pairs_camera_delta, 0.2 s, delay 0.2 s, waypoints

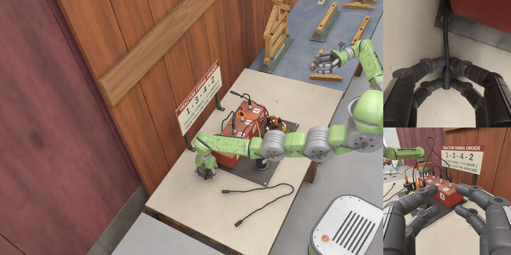R 625 -305 1769, -93 37 -6, -31 -67 68, 23, tips 19 -20 147, 18 20 146, -18 19 147, -18 -20 147. L 74 221 1727, 10 63 77, 96 14 -24, 3, tips 18 10 145, 18 -9 145, -18 -13 146, -18 12 146. Base. Camera 1423, -16 -67 -73

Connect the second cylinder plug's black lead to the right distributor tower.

R: position x=+0 y=+0 z=+0 grip=+1 thumb thumb_x=-1 thumb_y=+0 thumb_z=+0 index index_x=+0 index_y=+1 index_z=+0 middle middle_x=+0 middle_y=+0 middle_z=-1 ring ring_x=+0 ring_y=+0 ring_z=+0 | L: position x=+16 y=+16 z=-15 rotation rx=-4.8 ry=-6.3 rz=-12.2 grip=-3 thumb thumb_x=+0 thumb_y=-7 thumb_z=-3 index index_x=+0 index_y=+13 index_z=-6 middle middle_x=+0 middle_y=+16 middle_z=-6 ring ring_x=+0 ring_y=-15 ring_z=-6 | base forward=+0 left=+0 turn_left=+0.0
